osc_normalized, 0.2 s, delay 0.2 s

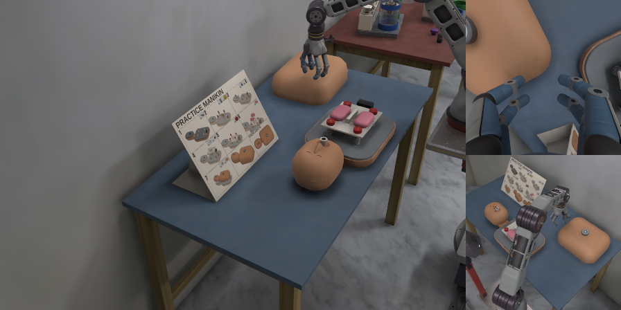R 897 194 160, 1 -3 -100, -90 44 -2, 53, tips 18 -37 146, 18 32 147, -18 32 146, -18 -32 147. Base. Camera 129 1859 1108, 47 -65 -60, -83 -55 -5

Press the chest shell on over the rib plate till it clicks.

[0.141, -0.253, -0.018, 0.005, 0.006, -0.066, 0.15, 0.000, 0.000, 0.000, 0.000, 0.000, 0.000, 0.000, 0.000, 0.000, 0.000, 0.000, 0.000, 0.000, 0.000, 0.000]
